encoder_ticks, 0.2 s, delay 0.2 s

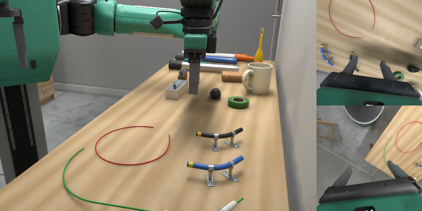R joints 96 18 -72 89 -84 110 -107, 577 -28 1042, 0 0 -100, 0 100 0, 110. L joints 76 65 -60 106 89 -108 94, 543 398 943, 0 0 -100, -81 58 0, 69. Torso joints 516. Camera 1121 17 1153, -84 41 -36, 44 90 0
3141,2252,1234,3063,1089,3303,833,110,2908,2782,1369,3250,3055,818,3112,69,516

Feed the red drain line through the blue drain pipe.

3141,2252,1234,3063,1089,3303,833,110,2872,2692,1354,3247,3008,842,3613,53,516
